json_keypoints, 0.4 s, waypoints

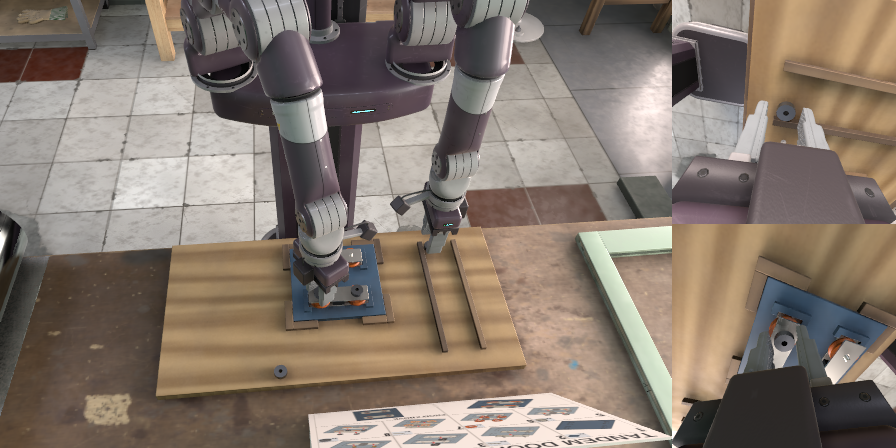R 439 -33 64, 0 0 -100, -84 -54 0, 28. L 327 200 48, -1 0 -100, 100 2 -1, 36. Base. Camera 938 -75 899, -61 8 -79, 10 100 3
{"right": {"points": [439.2, -32.1, 183.7, 459.8, -19.6, 63.7, 418.9, -45.6, 63.7]}, "left": {"points": [327.8, 200.8, 168.0, 355.3, 200.8, 47.9, 298.9, 199.8, 48.2]}, "base": [0.0, 0.0, 0.000]}

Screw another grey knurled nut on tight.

{"right": {"points": [439.0, -32.7, 184.2, 440.1, -8.2, 64.3, 437.2, -56.6, 64.2]}, "left": {"points": [327.9, 200.5, 168.0, 355.3, 200.7, 47.8, 298.9, 199.8, 48.2]}, "base": [0.5, 0.1, 0.000]}
